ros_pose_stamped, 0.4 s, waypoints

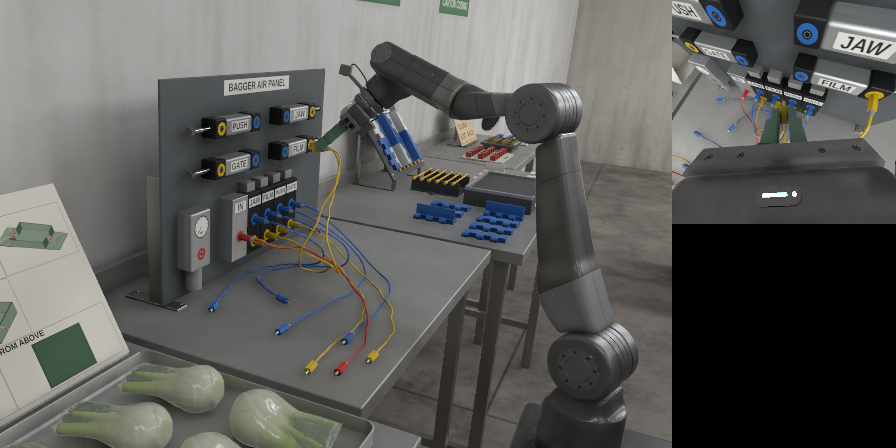R 687 -164 285, 65 29 -70, 40 -92 0, 12. Base. Camera 52 1123 538, 40 -87 -29, -90 -43 6
pose: {position: {x: 0.6868, y: -0.1644, z: 0.2850}, orientation: {x: -0.904, y: -0.189, z: -0.376, w: 0.079}}
gripper: {position: 0.0120}
base: {forward: 0.0000, left: 0.0000, turn_left: 0.000}

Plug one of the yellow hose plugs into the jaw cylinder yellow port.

pose: {position: {x: 0.7063, y: -0.2705, z: 0.3418}, orientation: {x: -0.923, y: -0.028, z: -0.383, w: 0.008}}
gripper: {position: 0.0000}
base: {forward: 0.0002, left: 0.0000, turn_left: 0.000}
